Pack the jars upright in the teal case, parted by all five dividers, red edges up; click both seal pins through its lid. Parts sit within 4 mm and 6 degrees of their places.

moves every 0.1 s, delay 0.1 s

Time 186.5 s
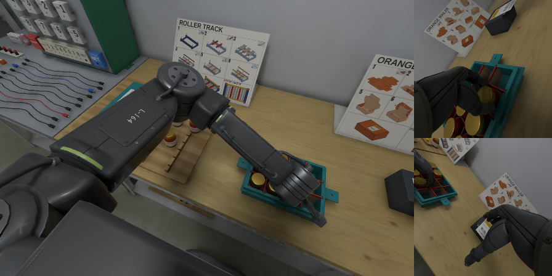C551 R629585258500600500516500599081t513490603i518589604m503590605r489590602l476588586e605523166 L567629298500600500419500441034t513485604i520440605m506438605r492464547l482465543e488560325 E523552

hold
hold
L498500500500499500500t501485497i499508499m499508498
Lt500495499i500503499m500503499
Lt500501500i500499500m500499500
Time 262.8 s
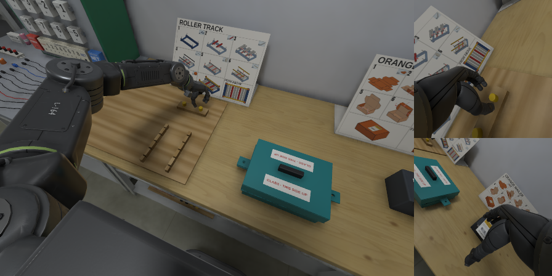C551 R629585257500600500516500599081t513490603i518589604m503590605r489590602l476588586e605523165 L497630397500600500419500441037t512485605i520435605m505436605r491466555l482467550e436559330 E523552

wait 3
L500499498
hold
hold
L500499499
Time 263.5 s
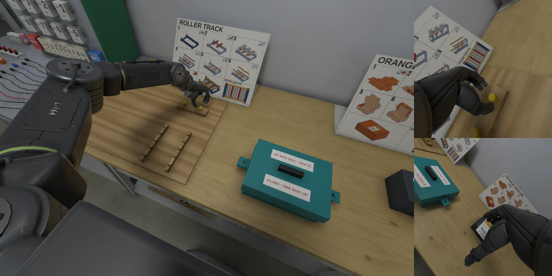C551 R629585257500600500516500599081t513490603i518589604m503590605r489590602l476588586e605523165 L498630397500600500419500441037t512485605i520435605m505436605r491466555l482467550e436559330 E523552

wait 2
L500503499t500495500i500504500m500505500
L500508498
L500513498t500495500i500504500m500505500
L500515499t500495500i500504500m500505500
L499514499t500495500i500504500m500505500
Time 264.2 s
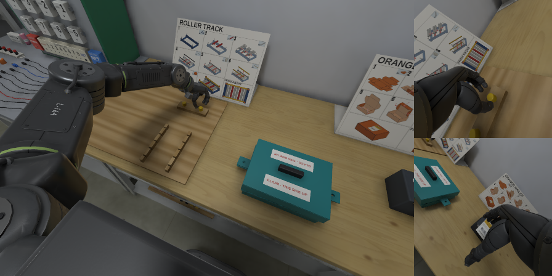C551 R629585257500600500516500599081t513490603i518589604m503590605r489590602l476588586e605523165 L498632397500600500419500441029t512481605i520439605m505441605r491466555l482467550e436560330 E523552

L499511499t500495500i500504500m500505500
L499506499500500500500t500495500i500504500m500505500
L499503499t500495500i500504500m500505500
Lt500495500i500504500m500505500
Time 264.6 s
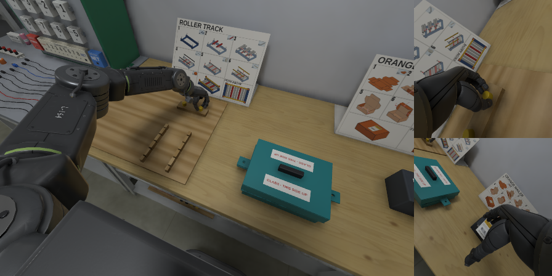C551 R629585257500600500516500599081t513490603i518589604m503590605r489590602l476588586e605523165 L498636397500600500419500441018t513476605i520444605m505446605r491466555l482467550e437563330 E523552

Lt500499500i500504500m500501500
Li500504500
Li500504500
Li500505500
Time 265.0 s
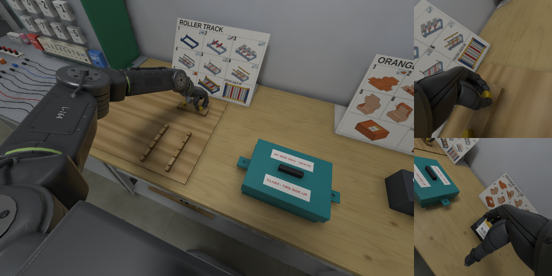C551 R629585257500600500516500599081t513490603i518589604m503590605r489590602l476588586e605523165 L498636397500600500419500441014t513474605i520448605m505448606r491466555l482467550e438563330 E523552

L499498499t500494499i499501500m500503499
L499488499t501488497i499503499m500505498r500500498l501500499
L499476499t502482494i498505498m500507497l501500498
L500459499i499507497m499508497r500500497e492474501
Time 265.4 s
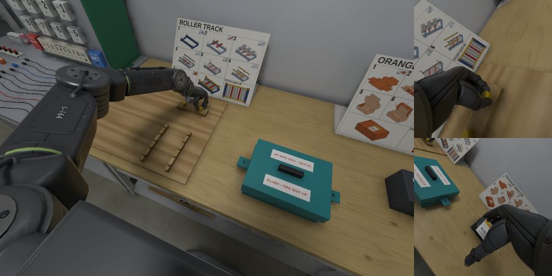C551 R629585257500600500516500599081t513490603i518589604m503590605r489590602l476588586e605523165 L498635397500600500419500441012t512473605i520449606m505449605r491466555l482467550e437562330 E523552

L502448496t501486495l501500498
L513446486t501489497i499506498m500507498r500500498l500500498
L525452475i498507498m500507497r500500498
L538467462t501487496m500508497r500500498l500500498
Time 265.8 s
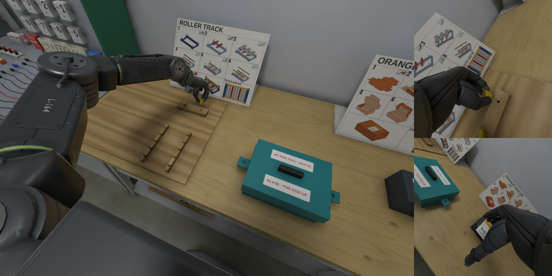C551 R629586257500600500516500599081t513490603i518589604m503590605r489590602l476588586e605523165 L499622396500600500419500441010t513472604i521449605m505449606r491466552l483467547e434554330 E523552

L546482454t501485495i498508498r500500498e509474502
L551492449499501500500t502484494i499508497r500500498l500499498e516477503
L553497447m500508496r500499498e524480505
L553499446r500499498l500499498e528482505
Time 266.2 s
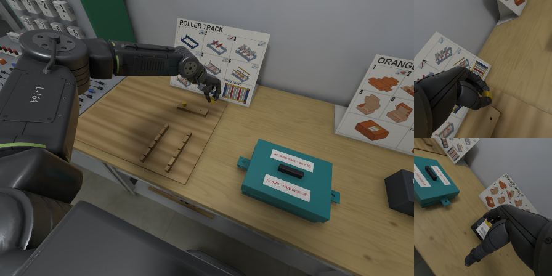C551 R629585258500600500516500599081t513490603i518589604m503590605r489590602l476588586e605523166 L511614384500600501419500441010t513472605i520450606m505449606r492466550l482467545e435545330 E523552

L554499446r500499498
L554500446
L554499446
L554500446e540498504
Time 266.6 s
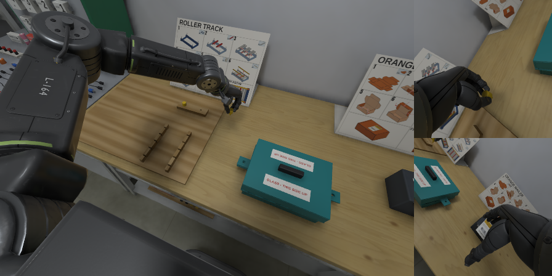C551 R629585258500600500516500599081t513490603i518589604m503590605r489590602l476588586e605523165 L528614368499600500419500442010t513472604i521450605m505450605r492465548l482466543e444540331 E523552

L553499446e544500503
L553499447e546500501
L553499447e549502499
L554499447e551505497
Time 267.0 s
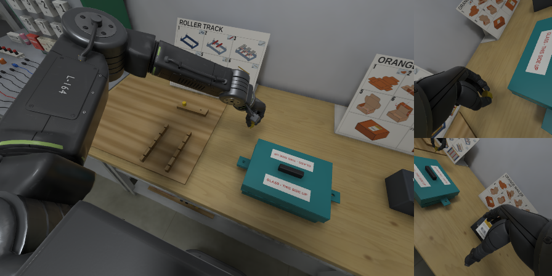C551 R629585258500600500516500599081t513490603i518589604m503590605r489590602l476588586e605523165 L544614352499600500419499442010t513472604i521450605m505450605r492465548l482466543e456539332 E523552

L554499447e554505494
L554499446e555507491
L553499446e557505487
L553499446t501486496i498506498m499507497r500499499l500499499e558506483
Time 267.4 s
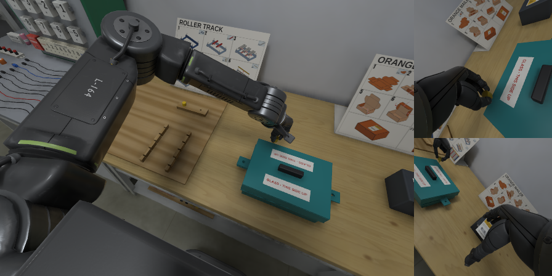C551 R629585258500600500516500599081t513490603i518589604m503590605r489590602l476588586e605523166 L560614336499600500419499442010t513472604i521450605m505450605r492465548l482466543e472541331 E523552

L553500447t501489497m500506498e558506479
L553499447t501487496m500506497l500499500e556515477
L553499447t501485495i499507498m500507497e552529476
L553500447t501483494m499508496e548540473
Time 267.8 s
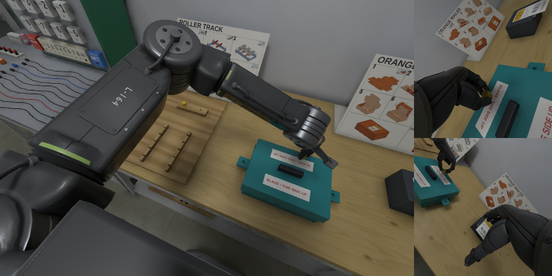C551 R629585258500600500516500599081t513490603i518589604m503590605r489590602l476588586e605523166 L577614320499600500419499442010t513473605i520450605m505450605r492464547l481465542e489542325 E523552

L550503449t501485495m499507497e545550470
L542513457t501484495i498508497m500508497e538553469
L532523467e528553471
L519527479e517548477
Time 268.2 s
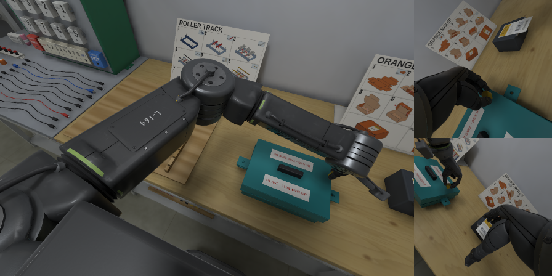C551 R629585258500600500516500599081t513490603i518589604m503590605r489590602l476588586e605523166 L592615304499600500419499442010t512472605i520450605m505450605r492464547l481465543e503556317 E523552

L509526489e507540484
L502518495e503528490
Lt501488496i499505498m499506497
L499504500500500500500
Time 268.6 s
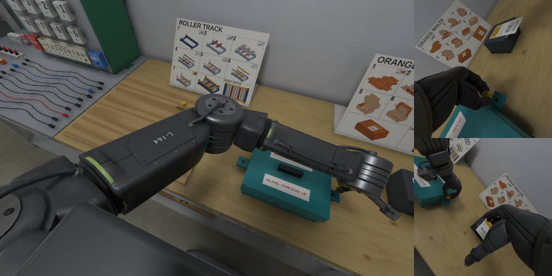C551 R629585258500600500516500599081t513490603i518589604m503590605r489590602l476588586e605523166 L597623299499600499419499442010t512472605i520450605m506449606r492464547l481465543e507568311 E523552

L499501500
hold
hold
hold
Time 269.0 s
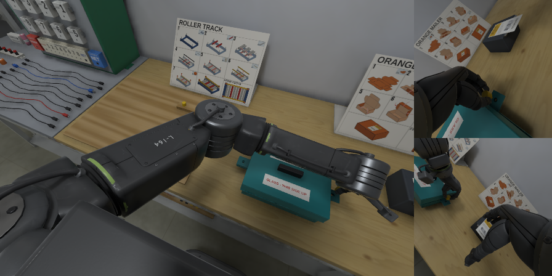C551 R629585258500600500516500599081t513490603i518589604m503590605r489590602l476588586e605523166 L597624299499600499419499442010t512472605i520450605m505449605r492464547l481465543e507570310 E523552

hold
L498499500
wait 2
L498503500499500500500
L498506500e499510497
L498509500498500500500e498514496
L498510500e498516495
L498509500
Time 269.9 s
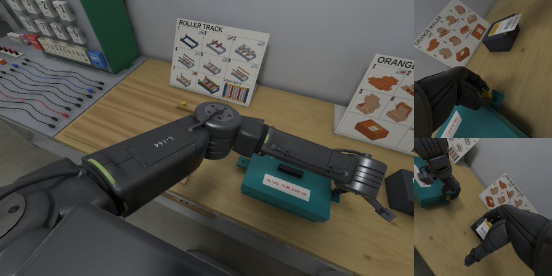C551 R629585258500600500516500599081t513490603i518589604m503590605r489590602l476588586e605523166 L597625299499600498419498442010t512472605i520450605m505449605r492464547l481465543e506572310 E523552

L498508500
L499507500
L499507500
L499508500
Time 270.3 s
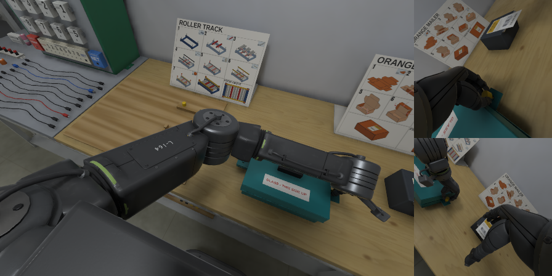C551 R629585258500600500516500599081t513490603i518589604m503590605r489590602l476588586e605523166 L597628299499600497419498442010t512472605i520450605m505449605r492464547l481465543e505575309 E523552

L499509500t501487496i499507498m500507497
Lt501485495
Lt501484495i499508497
Lm500507497
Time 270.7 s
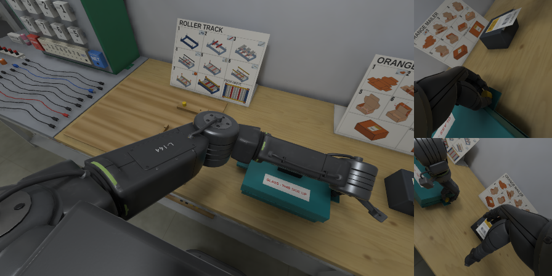C551 R629585258500600500516500599081t513490603i518589604m503590605r489590602l476588586e605523166 L598630299499600497419498442010t512472605i520450605m505450605r492464547l481465543e506576309 E523552

hold
L499504500i498507498
hold
Lt502481494i498508498m500508497
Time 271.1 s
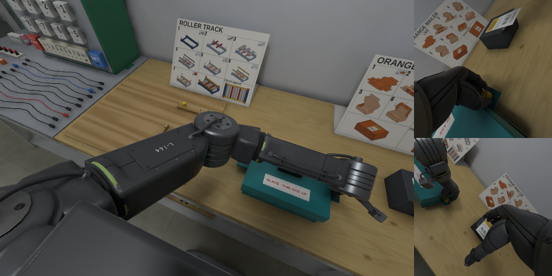C551 R629585258500600500516500599081t513490603i518589604m503590605r489590602l476588586e605523166 L598630299499600497419498442010t512473605i520451605m505450605r492464547l481465543e506576309 E523552

L499505500t503479492i498509496m500510496
L499507500t503478492i499510496e500508496
L499508500e500512495
L499509500e499514494
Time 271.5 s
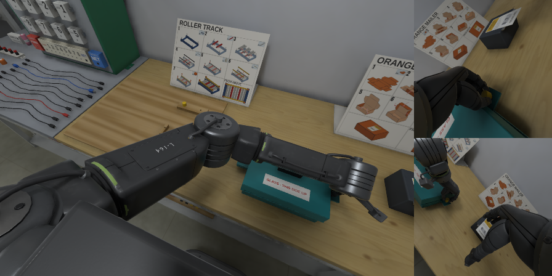C551 R629585258500600500516500599081t513490603i518589604m503590605r489590602l476588586e605523166 L598630300499600497419498442010t512472605i520451605m505450605r492464547l481465543e506577309 E523552

L499510500
L500511500
Lt503478491i497508497
hold
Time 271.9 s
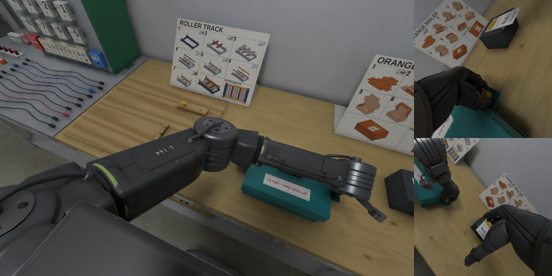C551 R629585258500600500516500599081t513490603i518589604m503590605r489590602l476588586e606523166 L598631300499600498419498442009t511472605i521451604m506450605r492464547l481465543e506579308 E523552

L499508500
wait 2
L499509501t505474489i498510496m499512495
L499510501t505473488i498511496
L498511501m499513494
L498512501
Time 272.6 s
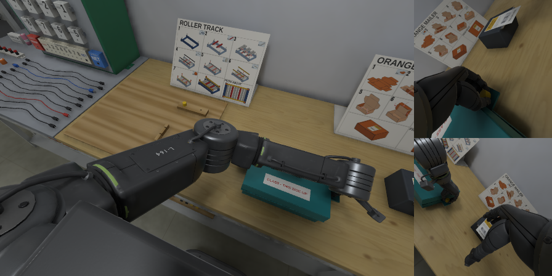C551 R629585258500600500516500599081t513490603i518589604m503590605r489590602l476588586e606523167 L598631300500600498419498442009t511472604i520451604m505450605r492464547l481465543e506580307 E523552

hold
hold
L498508501t503479492i498508497m500510496
L498506501t501493498i499503499m500503499
L498503501t500501500i500499500m500499500
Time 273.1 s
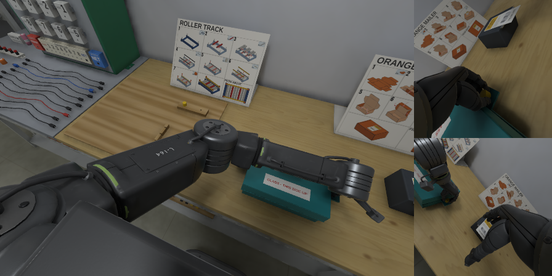C551 R629585258500600500516500599081t513490603i518589604m503590605r489590602l476588586e606523167 L598632300500600498419498442009t511472604i520451605m505450605r492464547l481465543e506580307 E523552

L498501500t500501500i500499500
L498499500t500502500i500498500m500498500
L497497499t500502500i500497500m500497500
Lt500506500i500493500m500494500r500501501l500501501
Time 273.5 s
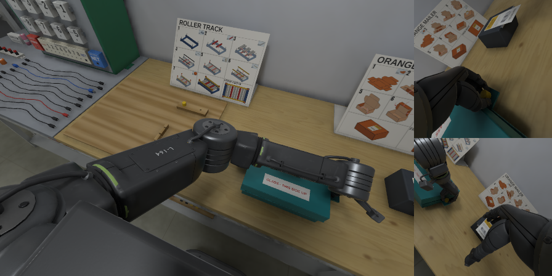C551 R629585258500600500516500599081t513490603i518589604m503590605r489590602l476588586e605523166 L598632299499600497419498442012t511474604i521450605m505449604r492464547l481465543e505580307 E523552

Lt501507500i500491500m500493500r500502503l500500502
Lt501507501i499494501m500495501r500501505l500501503
Lt501506501r500501504l501502505
Lt500505500
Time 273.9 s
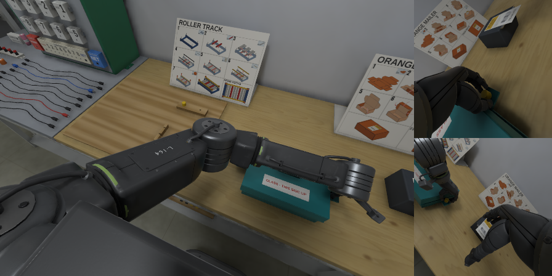C551 R629585258500600500516500599081t513490603i518589604m503590605r489590602l476588586e605523166 L597631299499600497419498442025t513479604i520441605m505442605r492466550l481465545e505580307 E523552

Li500501500r500500502l500500502
Lr500500502l500500501
Lt498502500l500500501
L498497500r500500502l501501502
L498490500t497501500r500500502
